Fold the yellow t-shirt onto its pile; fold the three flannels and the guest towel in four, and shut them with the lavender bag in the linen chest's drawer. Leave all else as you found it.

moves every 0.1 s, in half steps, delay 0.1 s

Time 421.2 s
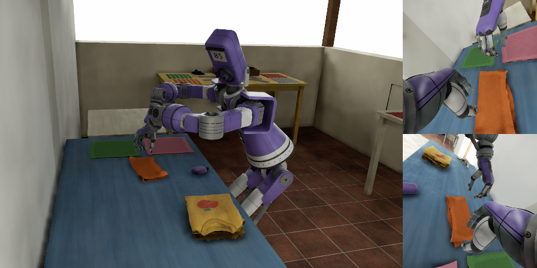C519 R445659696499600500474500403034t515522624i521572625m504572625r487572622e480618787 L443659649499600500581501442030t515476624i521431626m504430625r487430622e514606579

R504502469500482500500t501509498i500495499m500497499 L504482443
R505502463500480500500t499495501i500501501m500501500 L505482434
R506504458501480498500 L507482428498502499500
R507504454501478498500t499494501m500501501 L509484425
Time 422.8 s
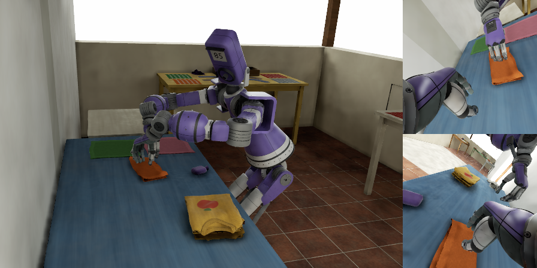C519 R452669650501600499529499404032t515523624i521570625m504570626r487571622e461628742 L449652595500600500577500437030t515476624i521431626m504430625r487430622e539607566

R508546455496488499500 L510508452500506500500
R506548473497490501500 L509510458500506500500
R504548486497492501500 L509514465498506499500
R500544493 L508512474498506499500
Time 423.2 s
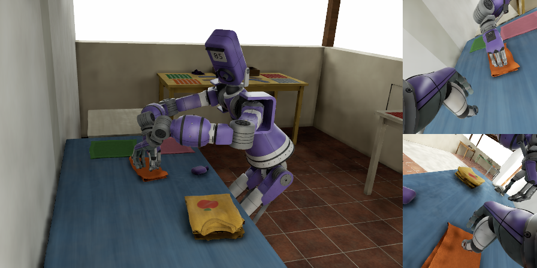C519 R454679641501600497537496407032t515523624i521570625m504570626r487571622e463634734 L451654585500600500575500433030t515476624i521431626m504430625r487430622e541609566

R499534497500498500500 L504510483500504500500
R500520500500498500500 L504506491
hold
L500500500
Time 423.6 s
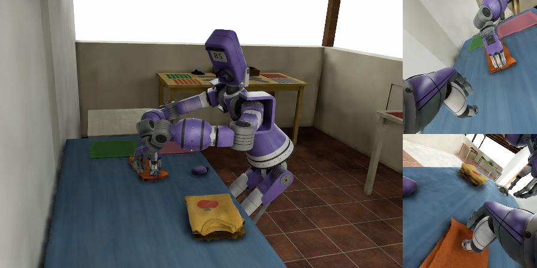C519 R454685641502600496539496408032t515523624i521570625m504570626r487571622e464636733 L452656582500600500573500432030t515476624i521431626m504430625r487430622e541610566

hold
R500500500
R500504500
R500508500
R500510500
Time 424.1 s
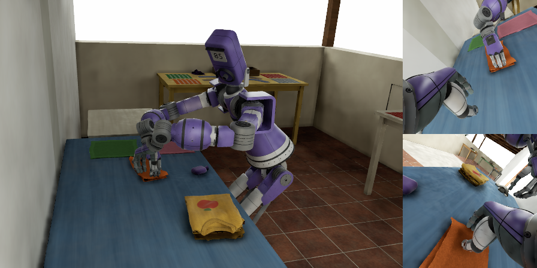C519 R454685641502600496539496408032t515523624i521570625m504570626r487571622e464636733 L452656582500600500573500432030t515476624i521431626m504430625r487430622e541610566

R501510498
R501510498
R500510500
R500510500
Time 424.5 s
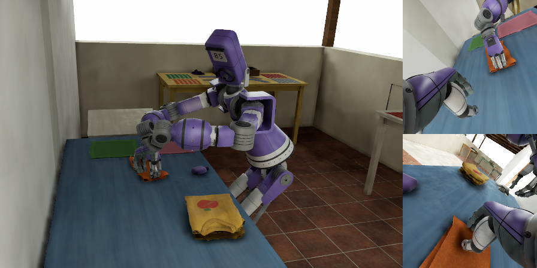C519 R454687641502600496539496408032t515523624i521570625m504570625r487571622e464637733 L452656582500600500573500432030t515476624i521431626m504430625r487430622e541610566

Rm500501500
hold
R500510500
hold
Rt500500501
Rm500501500
hold
Ri501501500
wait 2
R503510499501500498500
R503510499504500501500
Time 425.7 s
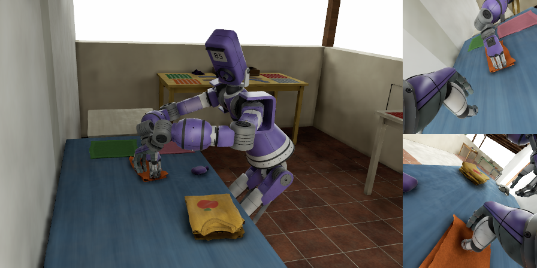C519 R454687640501600496539496408032t515523625i522570625m504570625r487571622e464637733 L452656582500600500573500432030t515476624i521431626m504430625r487430622e541610566

R501510498506500502500
R501510498508500503500i499500500m499501501
Rt500500499
hold
